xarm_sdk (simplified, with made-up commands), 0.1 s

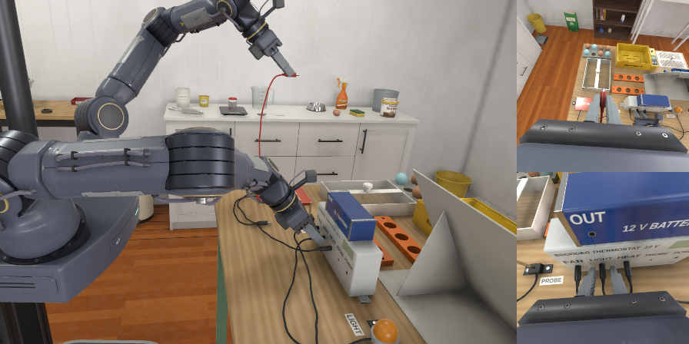R 627 12 53, 68 9 -73, 14 -99 0, 26. L 549 235 422, 69 10 -72, 14 -99 0, 11. Base. Camera 430 -759 524, 5 93 -37, 100 -3 6
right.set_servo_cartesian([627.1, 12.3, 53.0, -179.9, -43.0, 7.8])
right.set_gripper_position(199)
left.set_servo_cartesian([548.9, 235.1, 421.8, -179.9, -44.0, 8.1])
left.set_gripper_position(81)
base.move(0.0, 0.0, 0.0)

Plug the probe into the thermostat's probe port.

right.set_servo_cartesian([623.0, 13.5, 57.7, -180.0, -43.0, 7.8])
left.set_servo_cartesian([549.3, 235.2, 421.6, -180.0, -44.0, 8.2])
left.set_gripper_position(4)
